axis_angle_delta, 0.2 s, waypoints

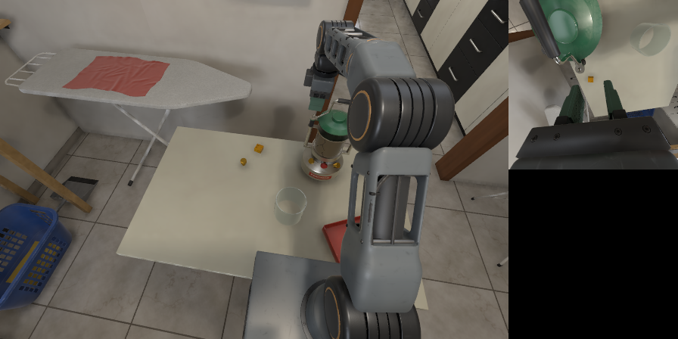R 599 77 342, 0 1 -100, -100 9 0, 35. Base. Camera 11 177 812, 56 8 -83, 15 -99 0

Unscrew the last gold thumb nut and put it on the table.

position: 0.6 -5.5 3.2; rotation: -0.03 0.01 -1.00 18.3
base: 0.0 0.0 0.0
